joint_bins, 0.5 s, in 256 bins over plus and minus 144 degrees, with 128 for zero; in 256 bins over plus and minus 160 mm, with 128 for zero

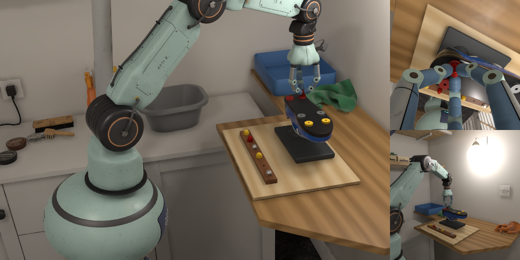R joints -27 33 71 -4 69 115, 522 266 1067, 1 0 -100, 6 -100 1, 8, tips 0 -12 146, 10 5 146, -10 6 146. Torso joints 291. Base. Camera 184 -1139 1690, 0 89 -46, 100 -4 -7

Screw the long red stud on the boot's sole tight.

128 128 128 128 128 166 0 128 123 130 136 131 132 122 133 132 128 128 128 128
